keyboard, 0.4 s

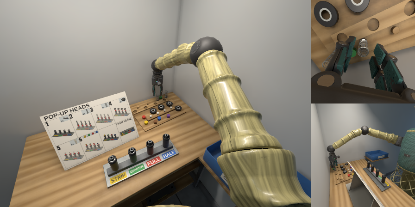R 15 622 912, 1 100 0, -99 1 14, 42. Base. Camera 713, 0 63 78, 100 0 0

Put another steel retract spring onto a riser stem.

> a1 x33
